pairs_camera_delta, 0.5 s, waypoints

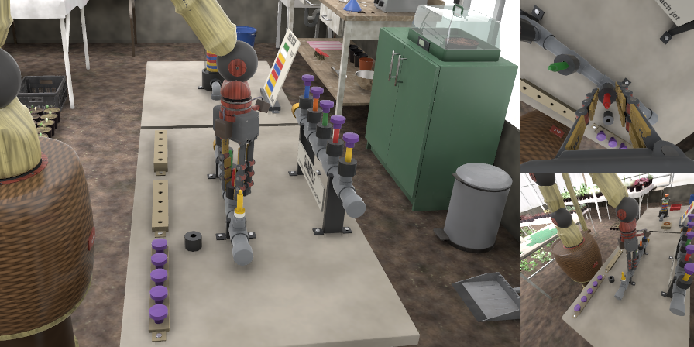R -57 25 1236, -4 89 46, 75 33 -57, 35. Camera 697, 4 -89 -46

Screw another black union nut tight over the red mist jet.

position x=+0 y=+1 z=-2 rotation rx=-1.7 ry=+30.5 rz=+16.2 grip=+11
